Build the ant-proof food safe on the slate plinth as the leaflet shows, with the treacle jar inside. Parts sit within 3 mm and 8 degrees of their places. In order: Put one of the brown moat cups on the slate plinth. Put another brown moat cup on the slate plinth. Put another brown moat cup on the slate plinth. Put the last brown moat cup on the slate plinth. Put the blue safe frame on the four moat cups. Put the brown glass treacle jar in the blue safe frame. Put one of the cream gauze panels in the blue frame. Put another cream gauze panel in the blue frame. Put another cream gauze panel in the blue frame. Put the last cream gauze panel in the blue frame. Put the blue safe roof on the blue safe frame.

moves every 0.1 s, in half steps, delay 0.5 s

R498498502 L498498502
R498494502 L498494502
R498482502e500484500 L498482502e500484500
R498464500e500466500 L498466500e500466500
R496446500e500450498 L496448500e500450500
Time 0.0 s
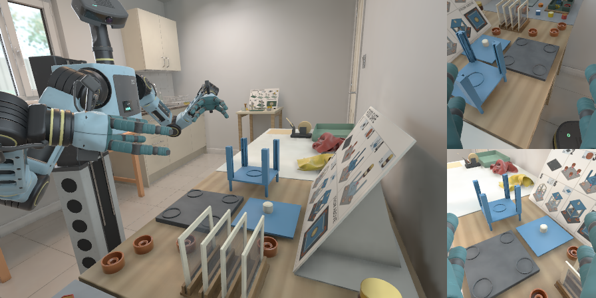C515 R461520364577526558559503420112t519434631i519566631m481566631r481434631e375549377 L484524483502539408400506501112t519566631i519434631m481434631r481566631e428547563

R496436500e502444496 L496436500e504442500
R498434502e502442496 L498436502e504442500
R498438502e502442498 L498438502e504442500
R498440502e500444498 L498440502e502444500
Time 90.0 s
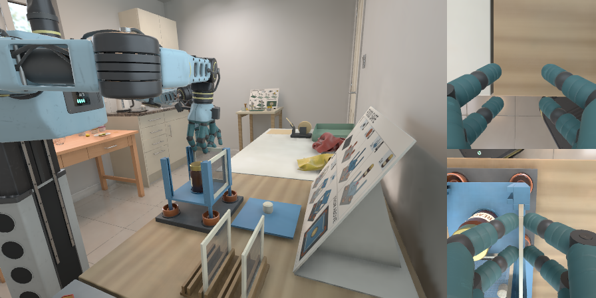C515 R480542419489599505540500592003t519490630i519510630m481509631r481490631e463489343 L486553468537592484458501409036t519526631i519474631m481474631r481526631e414506532

R530486408500548502500
R530492406498550502500
R532498404498552502500e469492430
R530502406498552502500e468496436
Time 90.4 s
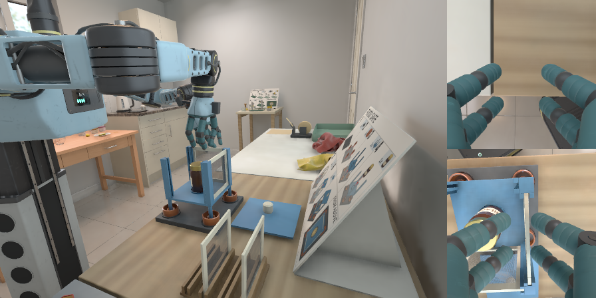C515 R481537416489599506547500588018t519483631i519517631m481517631r481483631e463487340 L486553468537592484458501409036t519526631i519474631m481474631r481526631e414506532

R532504406500552502500e466498438
R530508406500552502500
R530510404500552502500
R530512404498552502500
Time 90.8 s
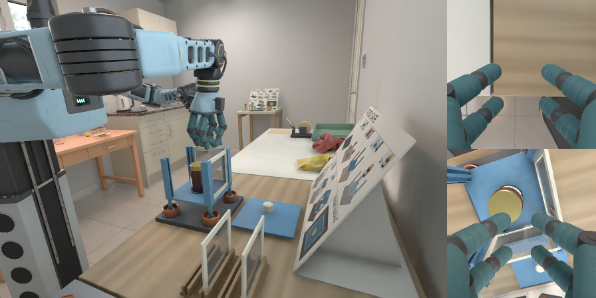C515 R486534402490599509568500574018t519483631i519517631m481517631r481483631e459487328 L486553467537592484458501409036t519526631i519474631m481474631r481526631e413506532

R532514404498550500500
R532516406498550500500
R532518406500550500500
R530520406500552502500
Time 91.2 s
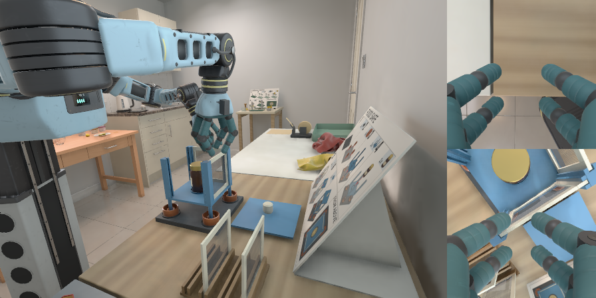C515 R492535387492599512586501551018t519483631i519517631m481517631r481483631e453486317 L486553467536592484458501409036t519526631i519474631m481474631r481526631e414506532

R530522406500552502500e468500470
R530524406498552502500
R530528406498552500500
R530532408498550500500
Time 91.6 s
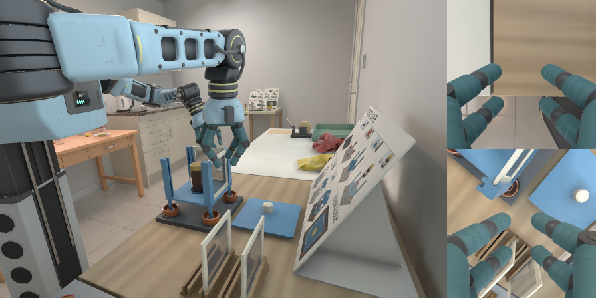C515 R497537371495599513597502524018t519483631i519517631m481517631r481483631e447487309 L486553467537592484458501409036t519526631i519474631m481474631r481526631e414506532

R528536412500548500500
R527540420500544500500
R520542441500534500500
R512538461498522500500
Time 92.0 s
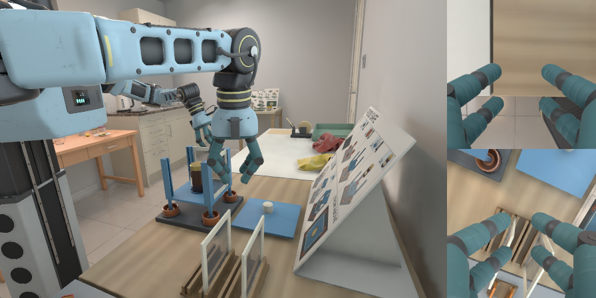C515 R503541356497599515600503495018t519483631i519517631m481517631r481483631e442488303 L486553467537592484458501409036t519526631i519474631m481474631r481526631e414506532

R505526480
hold
hold
hold
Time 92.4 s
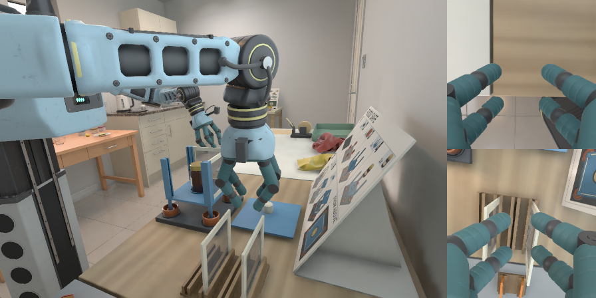C515 R508546341501599515594504468018t519483631i519517631m481517631r481483631e438489301 L486553467537592484458501409036t519526631i519474631m481474631r481526631e413505532

hold
hold
hold
R498498504
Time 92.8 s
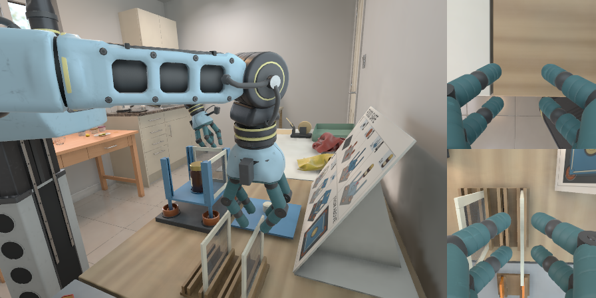C515 R510552336502599514591504459018t519483631i519517631m481517631r481483631e438491300 L486553467537592484458501409036t519526631i519474631m481474631r481526631e413505532

hold
R498498504
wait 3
R498514500t500506500i500495500m500494500r500504500
R496530500500502500500
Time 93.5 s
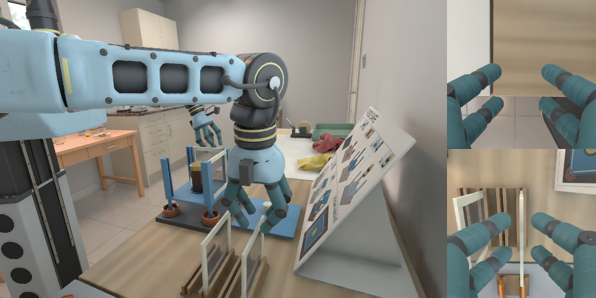C515 R510552336502599514591504459018t519483631i519517631m481517631r481483631e438491301 L486553467537592484458501409036t519526631i519474631m481474631r481526631e413505532

R496532500t500506500i500495500m500494500r500504500
R496524500t500506500i500494500m500494500r500504500
R498512500t500506500i500495500m500494500r500504500
Rt500506500i500494500m500494500r500504501
Rt500501499i500499499m500499499r500504500
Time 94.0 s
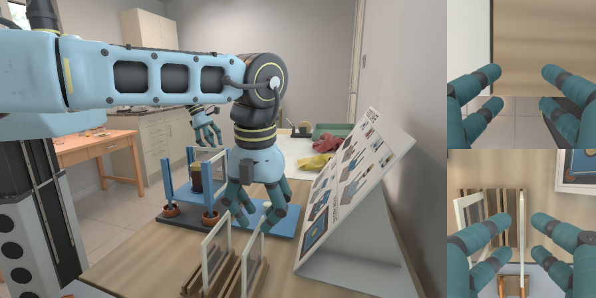C515 R510552337502599514591504459016t519484631i519516631m481516631r481483631e438491301 L486553467537592484458501409036t519526631i519474631m481474631r481526631e413505532

Ri500500499m500500499r500505500
R498502500t500503499i500498499m500497499
Rt500509496i500488495m500488495r500508496
Rt500514494i500479490m500479490r500516491
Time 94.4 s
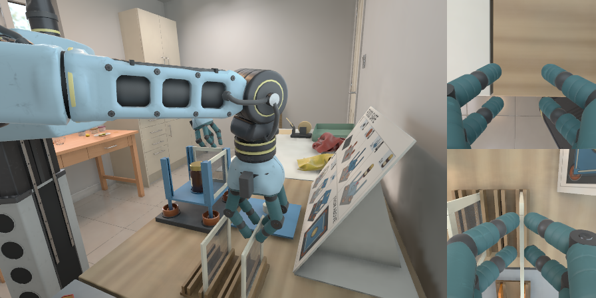C515 R510557337502599514591504458002t519492632i519510631m481509632r481488631e438492301 L486553467537592484458501409036t519526631i519474631m481474631r481526631e413505532

Rt500518491i500474486m500474485r500522487
hold
hold
R498482500
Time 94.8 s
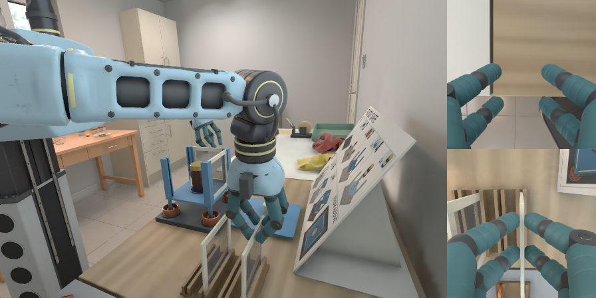C515 R510557337502599514591504458002t519492631i519510631m481509632r481492632e438492301 L486553467537592484458501409036t519526631i519474631m481474631r481526631e413505532

R498462502
R496428504500498500500
R491402511500492500500e498468494
R478386525500480500500e498462494
R467384542500468500500
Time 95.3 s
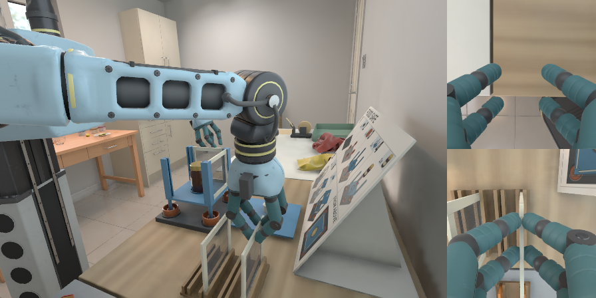C515 R510557337502599514591504458000t519493631i519507631m481507631r481493631e438492301 L486553467537592484458501409036t519526631i519474631m481474631r481526631e413505532

R459396555502458500500
R454412563502452500500
R450428563500450500500
R448438565500448500500
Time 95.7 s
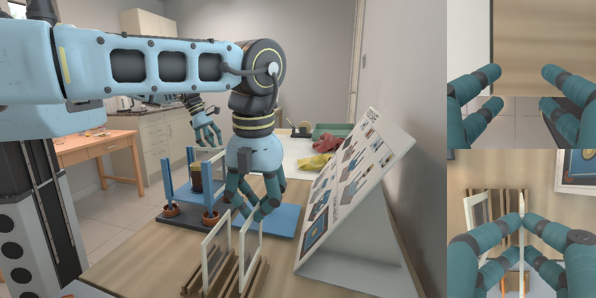C515 R509546337502599514592504460000t519494631i519508631m481507631r481493631e437490300 L486553467536592484458501409036t519526631i519474631m481474631r481526631e413505532

R448446565500448500500
R448452565502448500500
R450458563502448500500
R450462563502448500500
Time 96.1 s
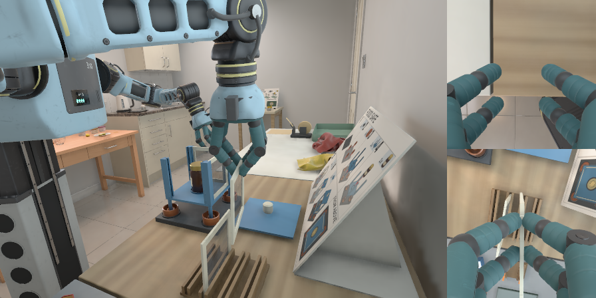C515 R503529346500599515598503482000t519494631i519508631m481507631r481493631e437485300 L486553467536592484458501409036t519526631i519474631m481474631r481526631e414506532

R450466561502448498500e517486515
R448470561502448498500
R448474559500448500500
R448476559500448500500
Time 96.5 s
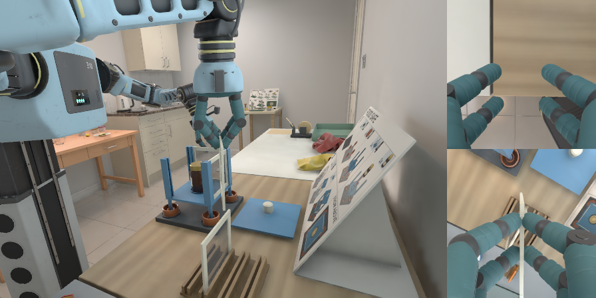C515 R495521356496599514599503511000t519494631i519508631m481507631r481493631e439482301 L486553467536592484458501409036t519526631i519474631m481474631r481526631e414506532

R452476559500450500500
R452478559502450500500
R452482557502448500500
R451486555502448498500
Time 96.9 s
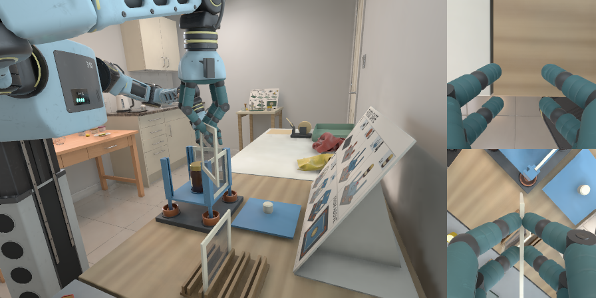C515 R487515367493599513592501539000t519494631i519508631m481507631r481493631e441480303 L486553467537592484458501409036t519526631i519474631m481474631r481526631e414505532

R451488555502448498500
R451492555502450498500e526488536
R457498549500454500500
R463504542500462500500
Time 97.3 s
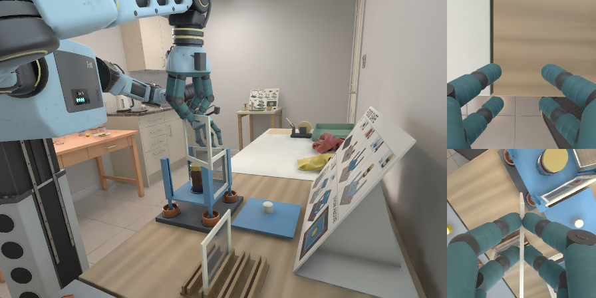C515 R479512376490599511577501563000t519494631i519508631m481507631r481493631e446479307 L486553467536592484458501409036t519526631i519474631m481474631r481526631e414505532

R472512530500472500500
R481516519502482500500
R489514509
Rt500516492m500476487r500522487
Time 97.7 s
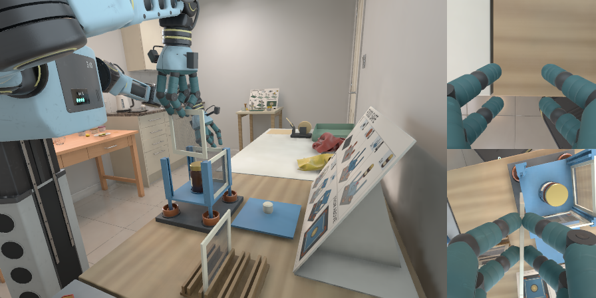C515 R472510385489599508556500583000t519494631i519508631m481507631r481493631e450478312 L486553467536592484458501409036t519526631i519474631m481474631r481526631e414505532

hold
hold
hold
hold
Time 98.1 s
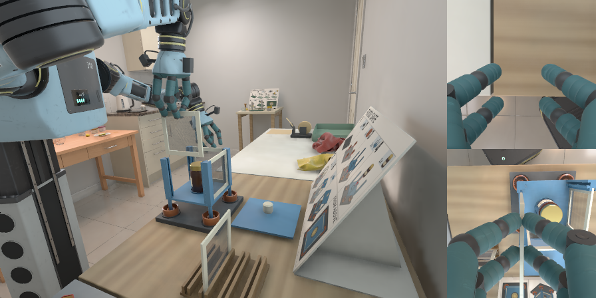C515 R468512390487599506542500591000t519494631i519508631m481507631r481493631e453478316 L486553467537592484458501409036t519526631i519474631m481474631r481526631e414506532

hold
R498500496
hold
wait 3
R498502500500498500500
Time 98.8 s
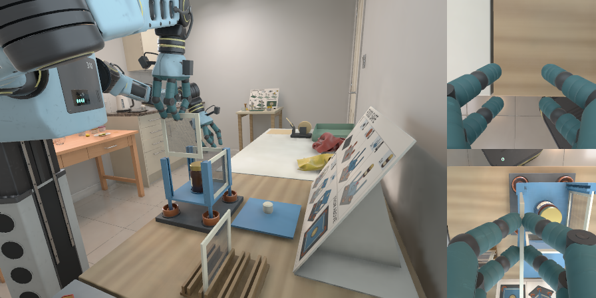C515 R467513391487599507541499591000t519494631i519508631m481507631r481493631e453478316 L486553467537592484458501409036t519526631i519474631m481474631r481526631e414506532

R498506500
R498508500500496500500
R498508498
R498510498
R498510498
R498508500
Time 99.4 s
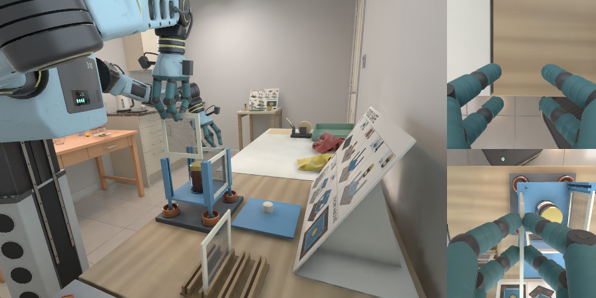C515 R467513390487599507541499591000t519494631i519508631m481507631r481493631e453478316 L486553467537592484458501409036t519526631i519474631m481474631r481526631e414506532

R498506500
hold
hold
hold
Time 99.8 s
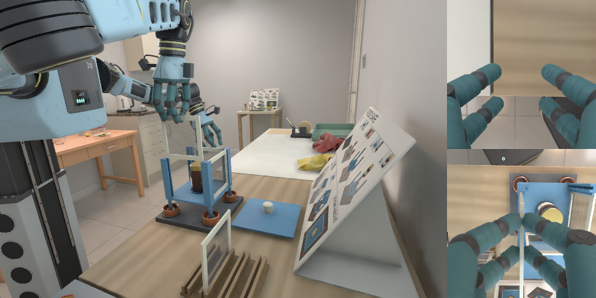C515 R467514390487599506539499592000t519494631i519508631m481507631r481493631e453479316 L486553467537592484458501409036t519526631i519474631m481474631r481526631e414506532

R498502498
R498516498
R498534498
R496558498
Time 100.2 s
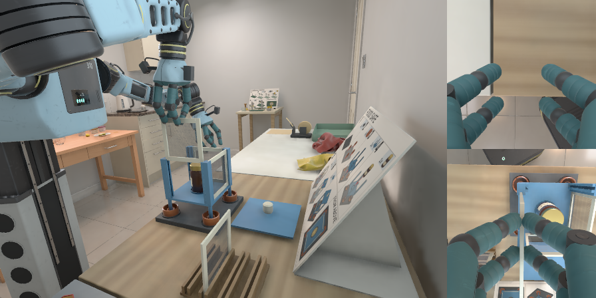C515 R467516390487599506539499592000t519494631i519508631m481507631r481493631e453480316 L486553467537592484458501409036t519526631i519474631m481474631r481526631e414506532

R496578498500502498500
R496588498
R496590498
R498580498
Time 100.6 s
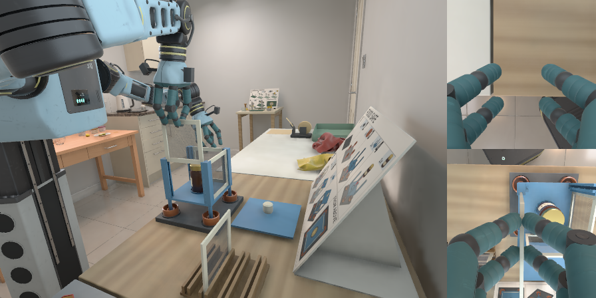C515 R467517390487599506539499592000t519494631i519508631m481507631r481493631e453480316 L486553467537592484458501409036t519526631i519474631m481474631r481526631e414506532

R498568498
R498550498
R496534498
R496518500
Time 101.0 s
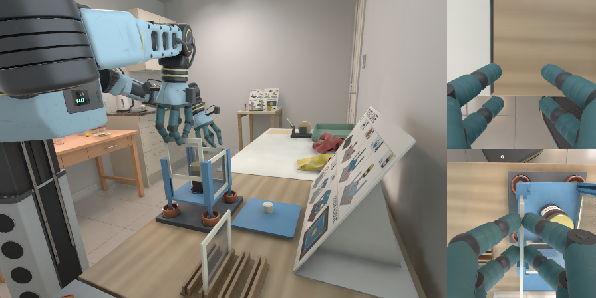C515 R467529390487599506540499592000t519494631i519508631m481507631r481493631e452485315 L486553467537592484458501409036t519526631i519474631m481474631r481526631e414506532

hold
hold
R498500498m500476486r500523486
hold
